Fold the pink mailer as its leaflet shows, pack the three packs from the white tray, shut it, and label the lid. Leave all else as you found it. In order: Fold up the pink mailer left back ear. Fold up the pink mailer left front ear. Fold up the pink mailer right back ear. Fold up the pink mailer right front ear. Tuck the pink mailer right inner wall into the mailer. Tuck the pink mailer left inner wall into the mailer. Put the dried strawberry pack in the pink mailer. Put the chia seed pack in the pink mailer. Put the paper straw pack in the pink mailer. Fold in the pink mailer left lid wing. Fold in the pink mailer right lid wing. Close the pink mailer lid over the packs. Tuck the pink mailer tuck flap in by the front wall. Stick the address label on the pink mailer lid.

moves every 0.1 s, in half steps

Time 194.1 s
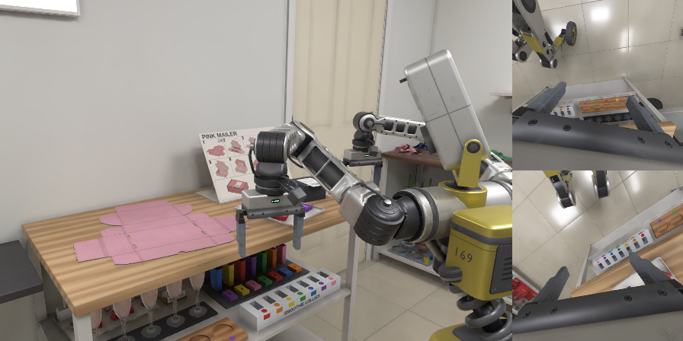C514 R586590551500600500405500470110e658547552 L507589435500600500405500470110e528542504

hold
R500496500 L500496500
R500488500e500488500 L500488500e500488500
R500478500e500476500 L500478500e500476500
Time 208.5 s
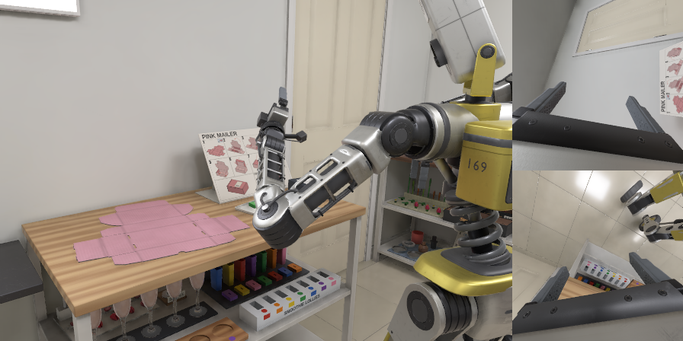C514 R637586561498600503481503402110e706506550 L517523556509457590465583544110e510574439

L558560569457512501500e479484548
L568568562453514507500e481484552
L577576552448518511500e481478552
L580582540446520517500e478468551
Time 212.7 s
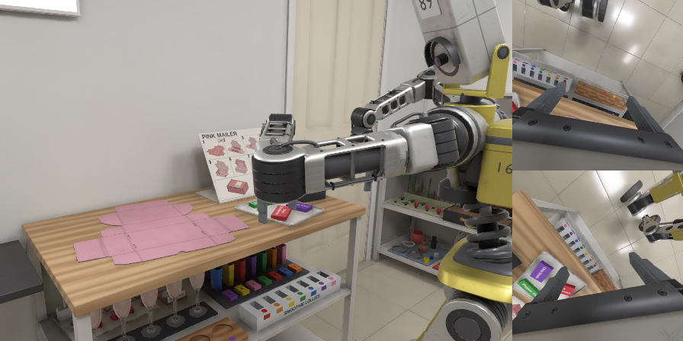C514 R580587551496600501537503407110e643506579 L514584472500600503436502423110e510539400

R500500500 B500500584
B500500584
B500500584
B500500582
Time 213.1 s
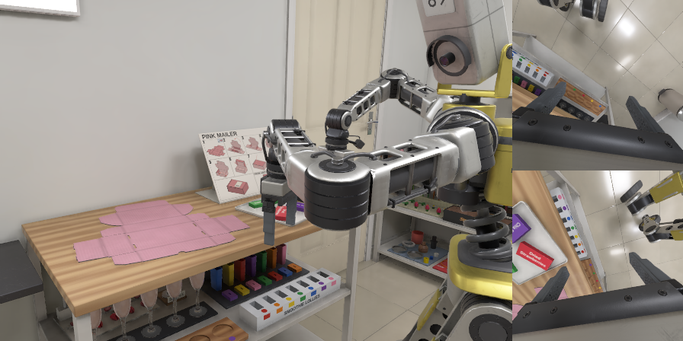C514 R558587537496600501559503419110e612506579 L514584444499600502457502410110e528539373

B500500580
B500500577
B500500574
B500500570
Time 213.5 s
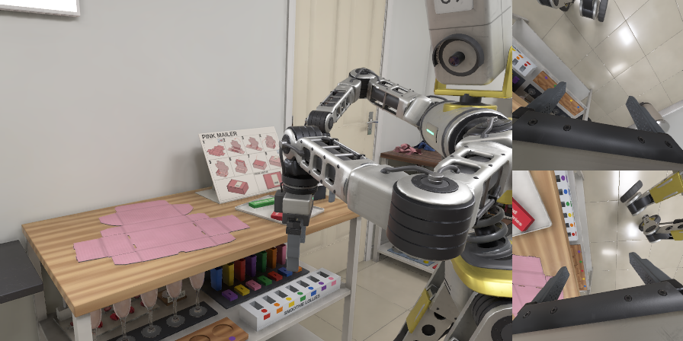C514 R544587521496600500574503433110e585506573 L519584422499600502476502403110e550539352

B500500565
B500500559
B500500554
B500500548
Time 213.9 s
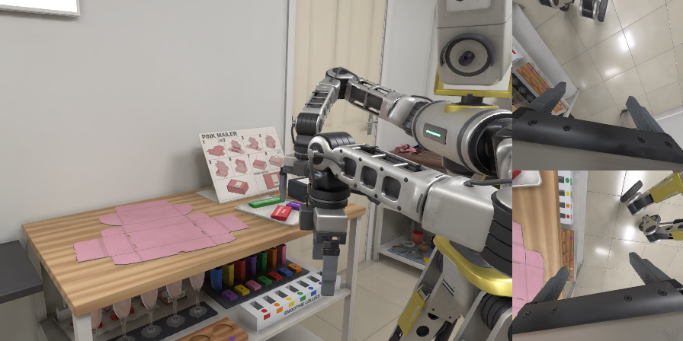C514 R532587503496600499587503450110e565506564 L529584400498600502497502400110e571539341

L498500501 B500500541
R501500502 B500500533
B500500525
B500500518
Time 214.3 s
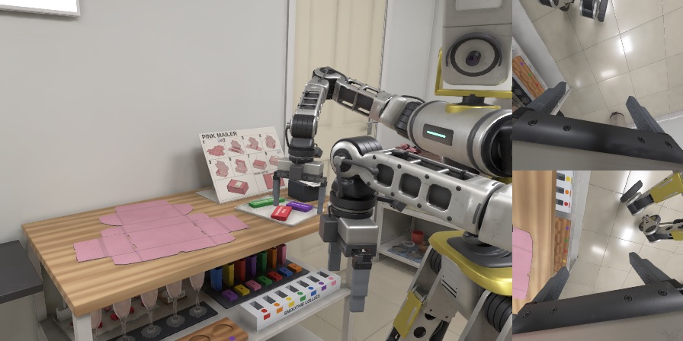C514 R528587493496600499591503459110e554506557 L535584391498600502508502400110e583539336

R501500502 L499500503 B500500510
B502500504
B508500500
B517500499
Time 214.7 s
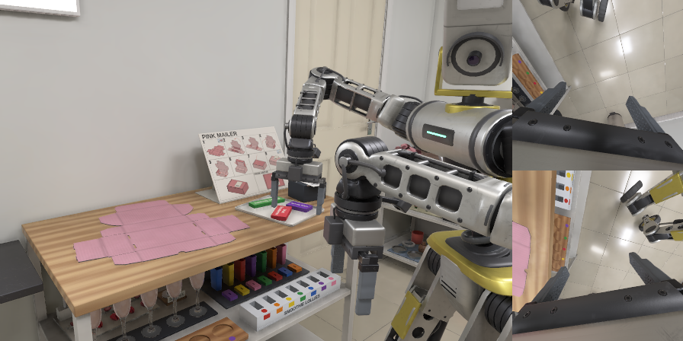C514 R527586491496600498592503461110e551506556 L536584389498600502509502400110e584539335

B528500499
L497502499 B539500500
B548500500
B555500500
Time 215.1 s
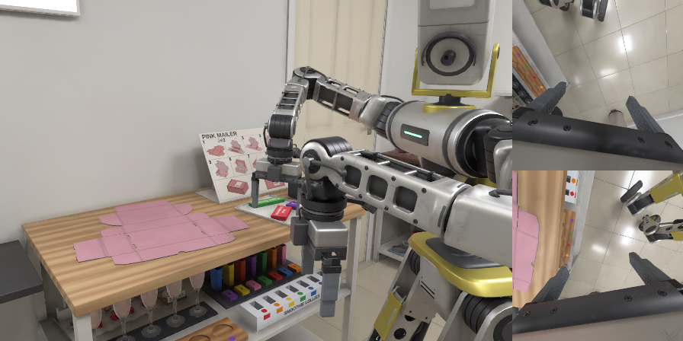C514 R511586490496600498592503461110e536506555 L520584388498600502509502400110e568539334

B560500499
B565500499
B567500499
B568500500
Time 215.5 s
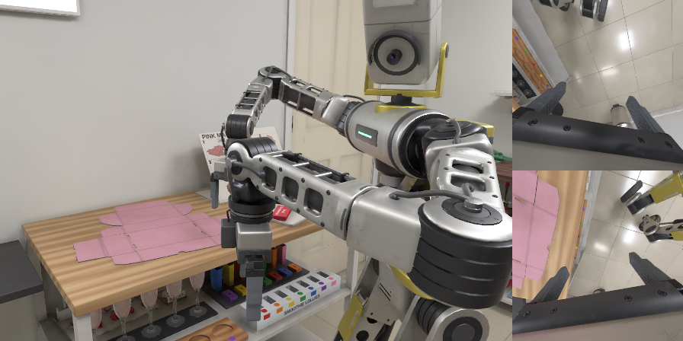C514 R488586488496600498592503461110e509506552 L496584386498600502509502400110e541539331

B567500499
B564500499
B560500499
B554500500
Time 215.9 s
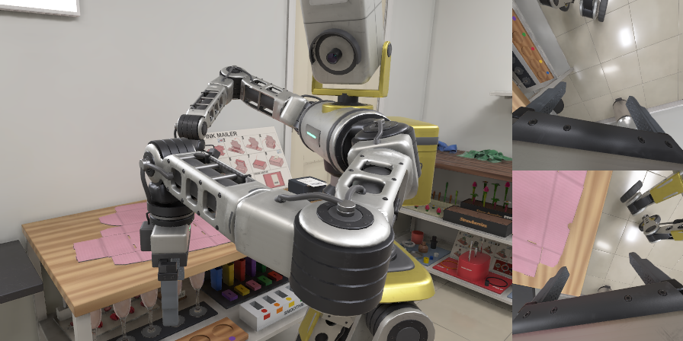C514 R459587486496600498592503460110e481506550 L467584384499600502509502400110e513539329

B547500500
B538500500
B529500499
B518500499
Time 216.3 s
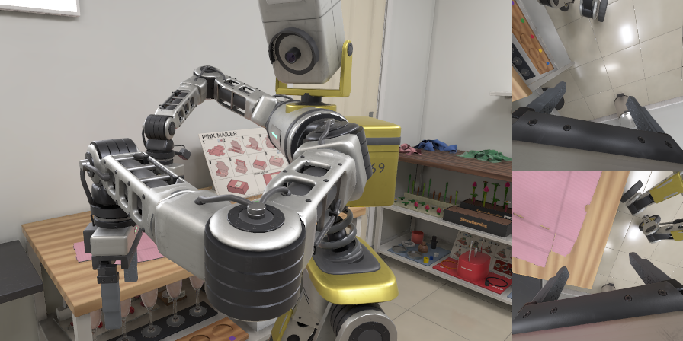C514 R439587485497600498592503460110e464506549 L447585382499600502509502400110e496539328

B508500499
R503498501500500500500 B501500496
B499500488
R500500500 B499500477
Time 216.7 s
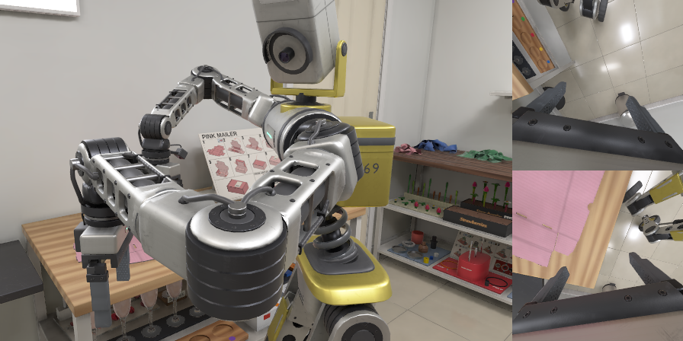C514 R438586486497600499591503459110e464506550 L444584383498600502507502400110e492539328

B500500466
R501500502 L499500503 B501500456
B501500448
L498500501500502500500 B501500441
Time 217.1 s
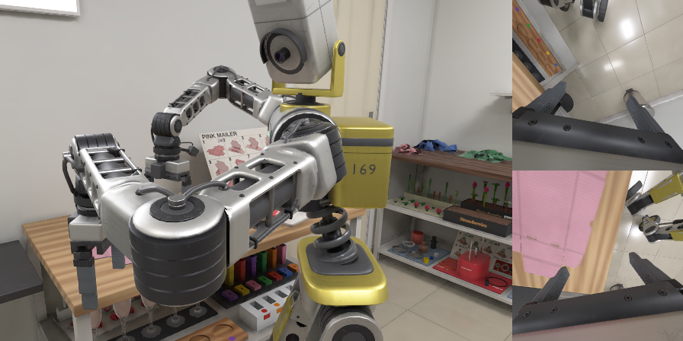C514 R443586498496600499585502448110e477506558 L436584395499600502495502400110e477539335

B500500434
B500500428
L501500502 B500500424
B500500421
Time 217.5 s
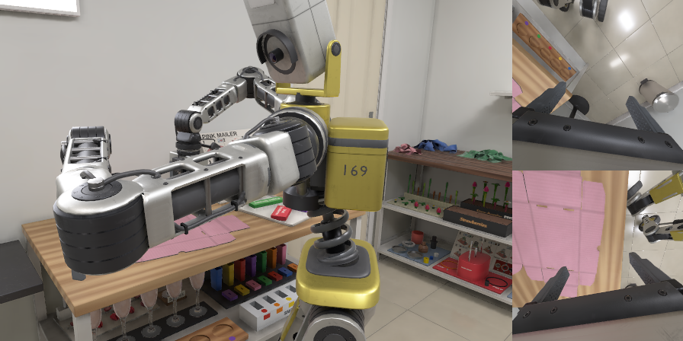C514 R455586516496600500572503431110e501506568 L427584417499600502473502404110e454539349

B500500419
R501500502 B500500419
B500500420
B500500422
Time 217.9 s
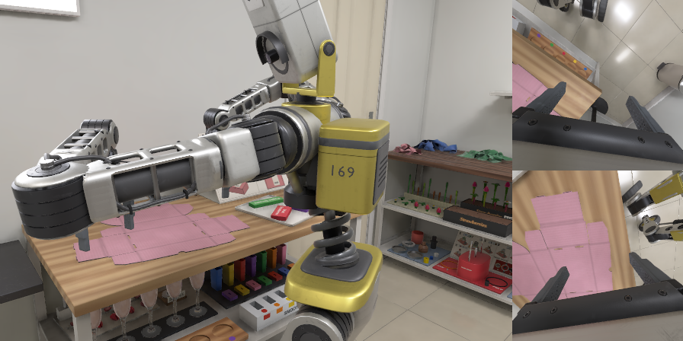C514 R473586533496600501554502416110e530506572 L422584444500600502451502413110e432539372

B500500426
B500500431
R499500498 B500500437
B500500444
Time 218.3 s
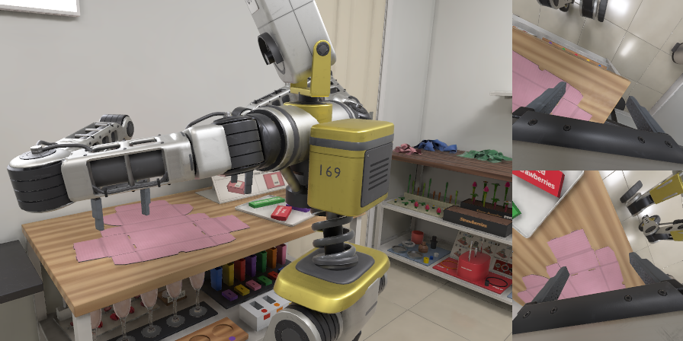C514 R492586544496600501535502406110e556506571 L423584468500600502434502425110e418539395

B500500452
B500500461
L499500498 B500500471
B500500481
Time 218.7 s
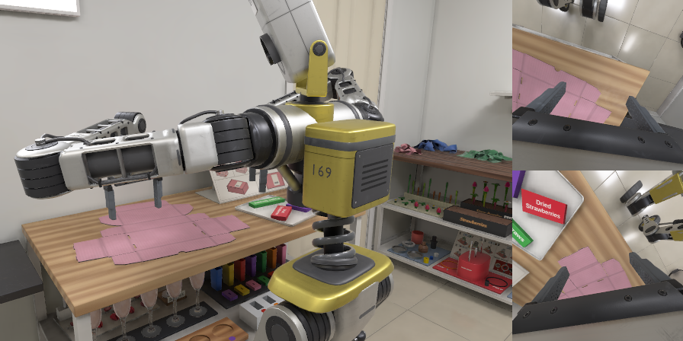C514 R504587549497600502523502403110e570506567 L426584481500600502425502434110e412539410

R497500499 L499500498
L499500498500498500500
hold
hold
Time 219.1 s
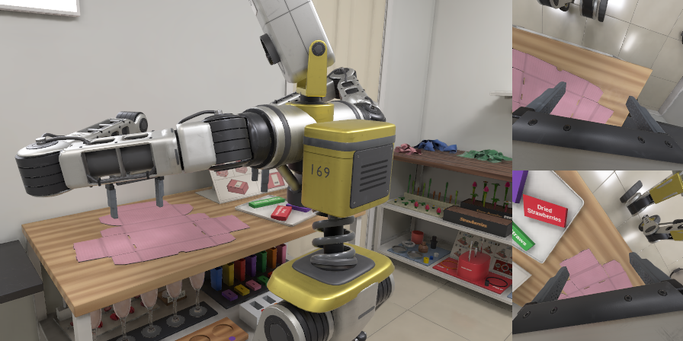C514 R505586549497600502522503402110e571506567 L427584482500600502425502434110e411539411

hold
R486510513500498500460 L482512519503502503460
R470522526502494499460 L465524539507504506460
R456534539502492499460 L448534557509506507460
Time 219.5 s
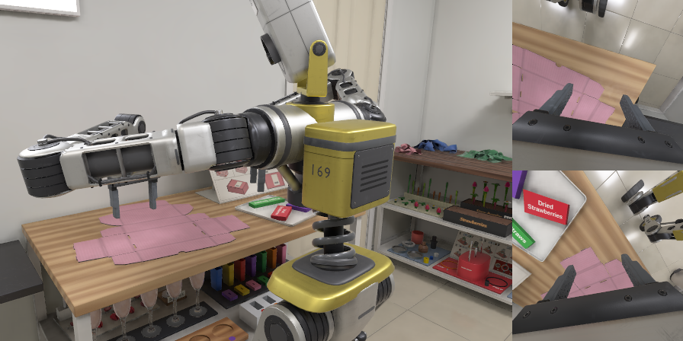C514 R502589552497600502524503403070e568507567 L423587486498600505424502435072e411540413

R450540546502490499460 L436540569513508510460
R447542549503490501460 L431544573514508512460
R444542548503490501469e448526501 L432544575514508512467
R444542548503490501500e445528498 L432544575516508511500
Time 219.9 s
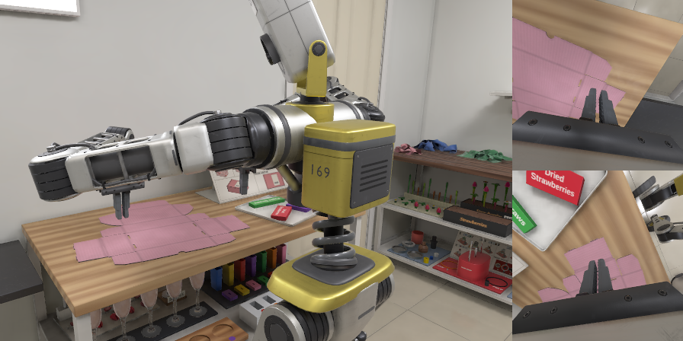C514 R492596560497600503530504405004e557513568 L411595499493599513421502439007e411545421

R445544550502488499500e444532496 L432544575516508511500
R445542550503488501500 L431544573514508512500
R445542550503490501500 L432544575514508512500
R444544548503490501500 L432546575516508511500
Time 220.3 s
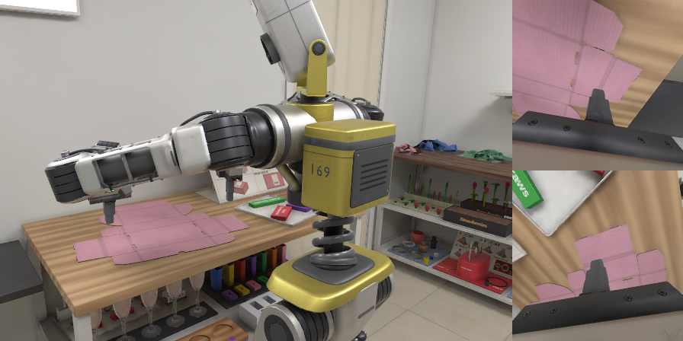C514 R480606571497600504538505408000e545521567 L396604515487596523417502444000e413550432

R444546548503490501500 L431546573516508511500
R448548546504490500500 L433548572516508511500e520516567
R452546545504490500500 L436548569514508512500
R462538534502492499500 L451540554510506509500
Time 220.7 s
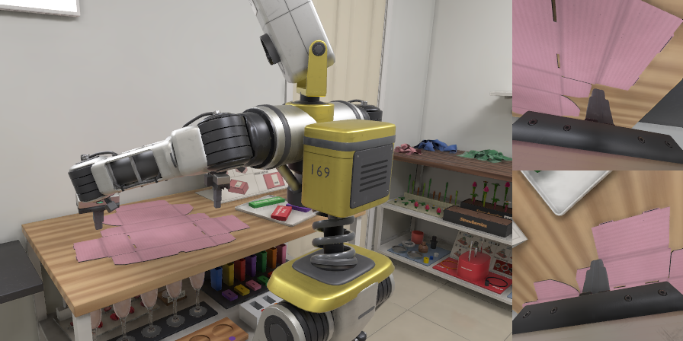C514 R467617582497600506546506411000e533533562 L380616532481592534413501450000e418554447

R475528522 L469528535509504505500
R488514512503498501500 L485514520506502504500
R496504506503498501500 L492506508
R499500503 L497500503
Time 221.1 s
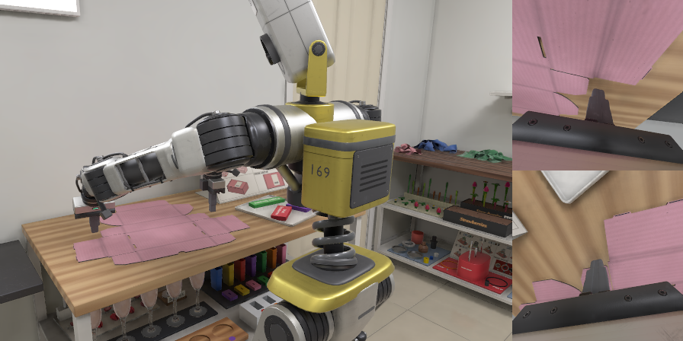C514 R464621585497600506548507412000e528539558 L376620537479590538412500452000e421555454

hold
hold
L500500500
R500502500 L500502500
R503514501497500499500 L501514502503500503500
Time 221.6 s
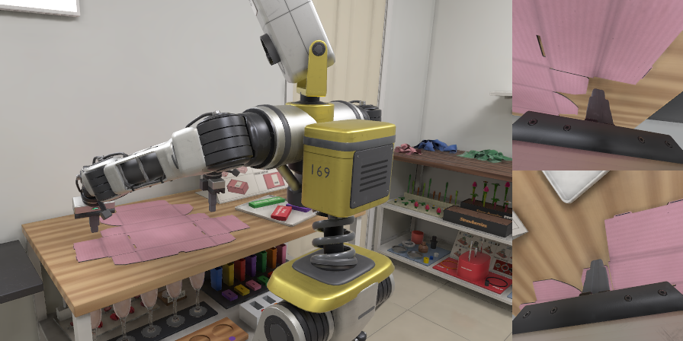C514 R464621585497600506548507412000e528539558 L376620537479590538412500452000e421555454

R506526499492502497500 L504524505506502504500
R504524498 L504524505505502502500
R502514495 L506514499
R504506485500498500500 L518506486495498498500
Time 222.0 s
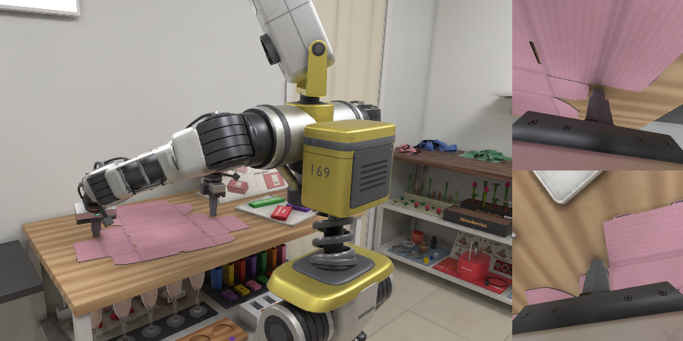C514 R464625585498600503547503412000e527543556 L377624538478588541412500453000e422558453

R509502475500496500500e512482512 L527502471489496494500
R516500471499494498500 L535502459480494489500
R523500468497494499500 L539504448473494483500
R528500468497492499500 L542506445471492482500
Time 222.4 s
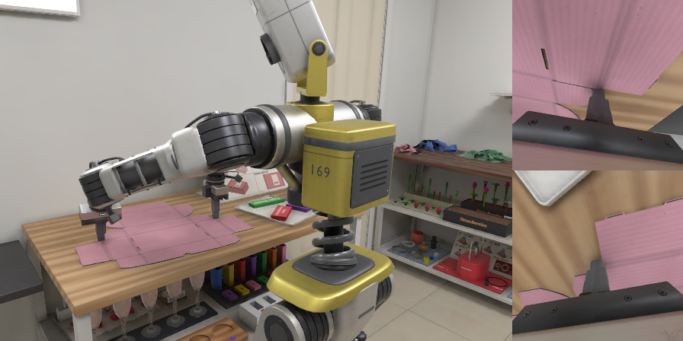C514 R468626579499600502550502414000e531539560 L383625530483594528414500449000e420557449

R529500470497492499500 L542504445471492482500
R526500469497492499500 L542504445471492482500
R524500470497492499500 L539502448472492481500
R520500476499494498500 L533502460478494485500e496492502
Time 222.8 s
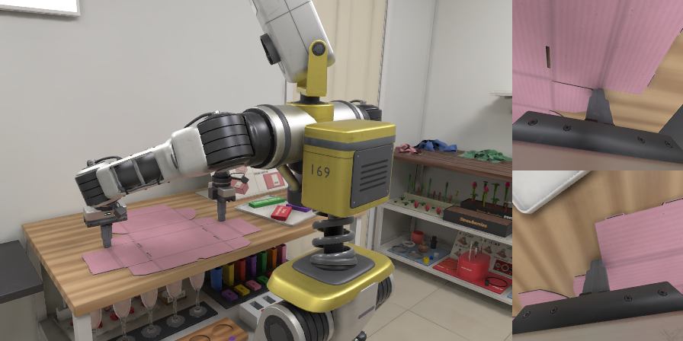C514 R473626572499600501556501417000e537536563 L392625518495600507417500444000e419556447

R513500486499496498500 L520502472484496489500
R506496498 L505498487
R502492504 L494496501497500497500
R493476490496500506500e504482505 L484492509
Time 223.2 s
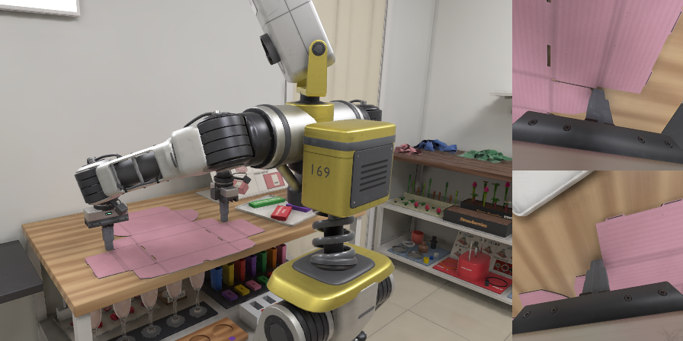C514 R475625571500600500557500418000e538535564 L394625514500600500418500442000e419555448

R484464468491500510540 L480490513
R469464439488500514540 L480492515
R454474418489500516540 L487496514
R443486407488500518540e476500491 L492500508
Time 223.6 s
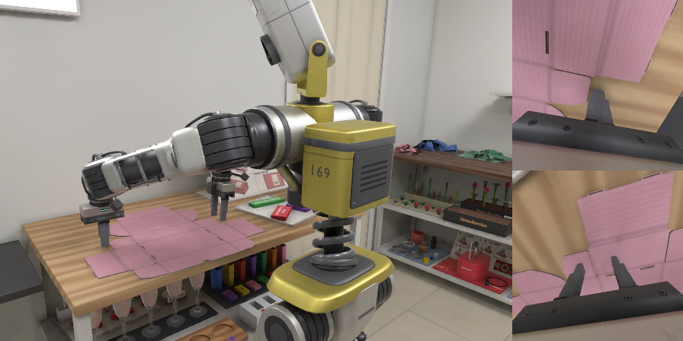C514 R469618559490599493557500418049e539531564 L391624517500600500418500443000e420554453

R441496403488500518540e470504487
R441502403487500516512e464512483
R440506406487500516500e465516480
R441510408487500516500e462522477
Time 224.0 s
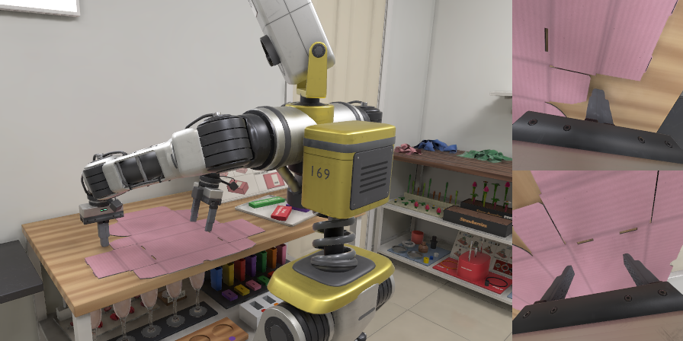C514 R456618539478596485557500418090e532533561 L390624518500600500418500443000e420554454

R446514414489500516500e463524475
R461524439492500512500e472528480
R478528468495500509500
R493532490
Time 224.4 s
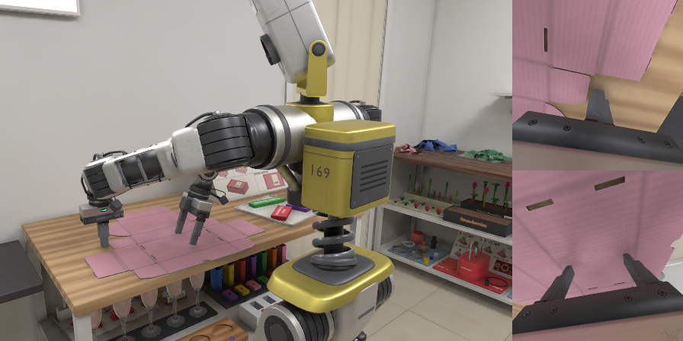C514 R448623525470593479557500418090e525539556 L390624517500600500418500443000e420554454

R498524496
R500514500
hold
hold
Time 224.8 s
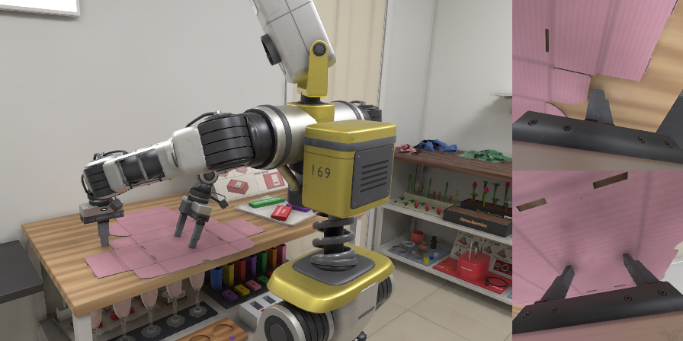C514 R447624525469593479557500418090e525540556 L390624517500600500418500443000e420554454

hold
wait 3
L497502503
hold
hold
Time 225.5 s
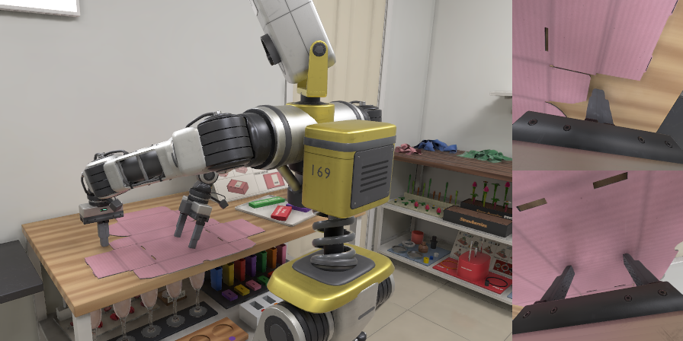C514 R447624525469593479557500418090e525540556 L390624518500600500418500443000e421554454

hold
L496498500
L491498499500498500500
L491504499
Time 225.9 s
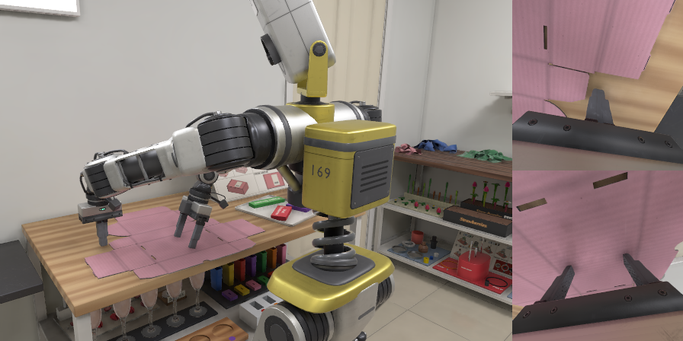C514 R447624525469593479557500418090e525540556 L389623518500600500419500442000e421554454

L496512502
L504516505
L509514507
L513510510
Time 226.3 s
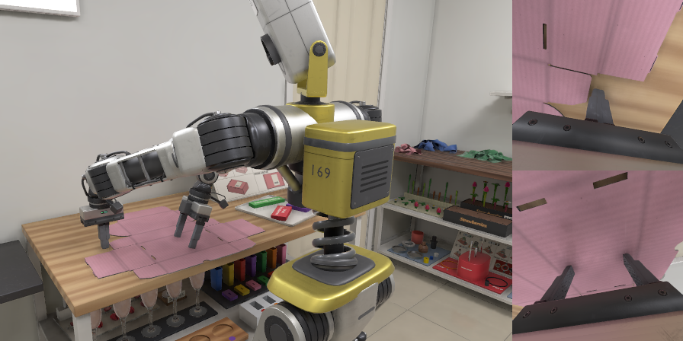C514 R447624525469593479557500418090e525540556 L390626518500600500419500442000e422555456

L514504512
L511498510
L504492505
L504484505
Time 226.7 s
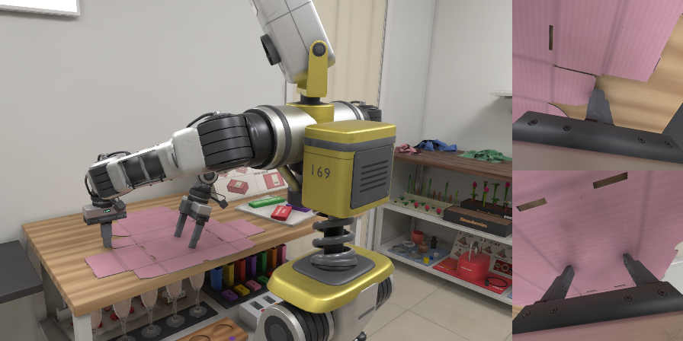C514 R447624525469593479557500418090e525540556 L391625519500600500419499442000e422555456

L506480504
L508476508
L510472509
L516466513
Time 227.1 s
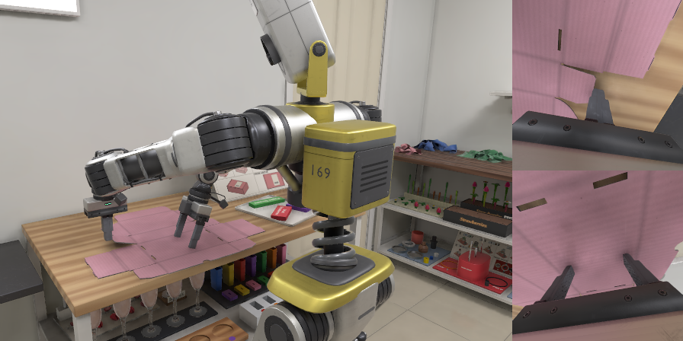C514 R447624525469593479557500418090e525540556 L392619520499600500419499442000e421553455

L522464517
L528466520
L533470525
L539476529507502491500e500488504
